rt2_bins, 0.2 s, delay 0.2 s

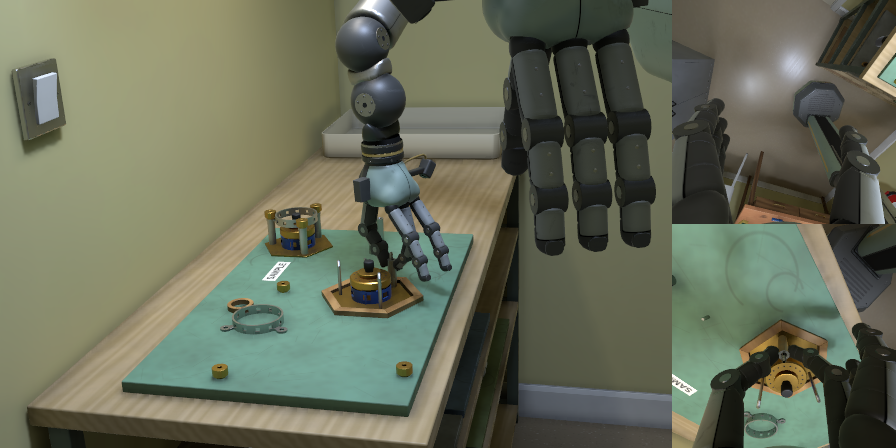R 382 -313 64, -4 2 -100, -63 77 4, 8, tips 0 -14 145, 23 82 143, 0 11 147, -23 82 143. L 379 412 382, 0 0 -100, 0 -100 0, 126, tips 0 76 145, 23 -74 147, 0 -74 147, -23 -74 147. Base. Camera 543 924 540, -6 -95 -32, -99 9 -6

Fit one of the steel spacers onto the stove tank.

0 128 128 128 128 128 128 235 128 126 129 128 128 128 128 131 129 128 128 128 128 128 128 128 128 128 0 128 128 128 128 128 128 128 128 128 128 128 128 128 128 128
